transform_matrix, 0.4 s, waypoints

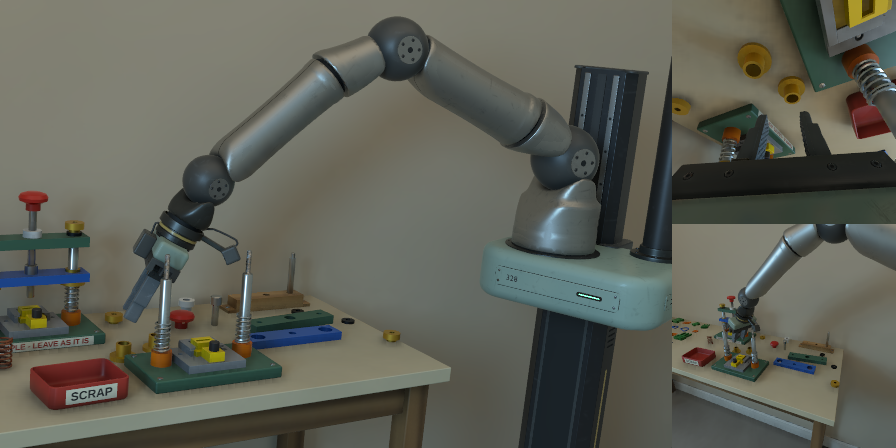R 666 -387 874, 34 -29 -89, 65 76 0, 36. Base. Camera 1640 654 1304, -80 -56 -19, -59 80 9
matrix: -0.679 0.650 0.342 0.666 0.581 0.760 -0.291 -0.387 -0.449 0.001 -0.894 0.874; gripper: 0.036
base: 0.000 0.000 0.000

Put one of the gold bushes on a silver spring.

matrix: -0.696 0.630 0.345 0.680 0.565 0.777 -0.278 -0.383 -0.443 0.001 -0.897 0.853
